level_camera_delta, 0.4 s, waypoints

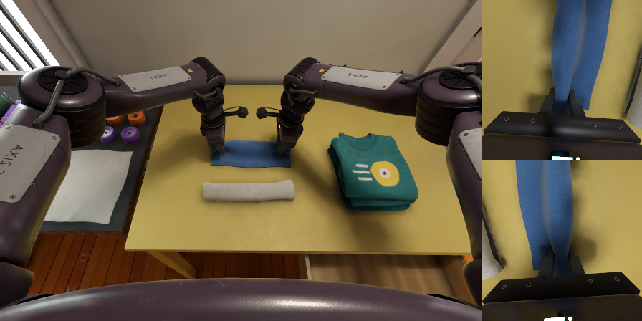R 128 617 463, -10 99 0, 0 0 100, 26. L -64 618 466, 11 99 0, 0 0 -100, 24. Base. Head 0 56. Camera 1420, 0 83 55, 100 0 0

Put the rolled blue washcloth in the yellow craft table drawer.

R500500500500500500488 L500499500500500500493 B500500500
